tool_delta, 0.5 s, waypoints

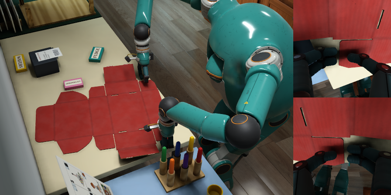R -3 1035 1259, 6 97 -25, -20 26 95, 19, tips 0 -19 129, 12 17 130, -12 17 130. L 72 1035 901, -4 97 25, -21 -25 95, 19, tips 0 19 130, 12 -17 130, -12 -18 131. Base. Camera 1039, 0 67 74, 100 -1 0

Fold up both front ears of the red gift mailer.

R499488505501500500502t500500500i500502501m500502501 L501510504500500500501t500500500i500499500m500500500 B500500500
